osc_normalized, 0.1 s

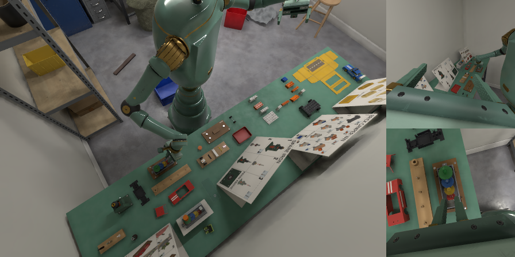R 181 -570 76, -18 -40 -90, -90 44 -1, 19. L 438 248 520, 17 -98 -7, -93 -14 -34, 110. Base. Camera 398 -698 1092, -17 34 -93, 87 49 2

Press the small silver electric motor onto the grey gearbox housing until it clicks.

[0.000, 0.001, -0.008, -0.003, 0.002, 0.000, 0.84, 0.000, 0.000, 0.000, 0.000, 0.000, 0.000, -1.00, 0.000, 0.000, 0.000]
